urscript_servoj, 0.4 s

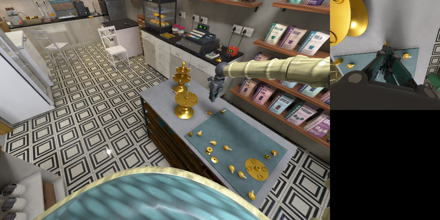R joints 106 15 51 76 117 62 12, 878 -28 1028, 0 0 -100, 60 -80 0, 0. Torso joints 799. Base. Camera 123 30 1646, 62 26 -74, 39 -92 0
servoj([1.8556, 0.2624, 0.8867, 1.3206, 2.0384, 1.0850, 0.2058])
rq_move(255)
set_torso([0.799])
set_base([0.000, 0.000, 0.0000])

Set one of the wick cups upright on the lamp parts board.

servoj([1.7860, 0.2888, 0.9440, 1.3218, 1.9482, 1.0960, -0.4764])
set_base([0.000, 0.000, -0.0003])
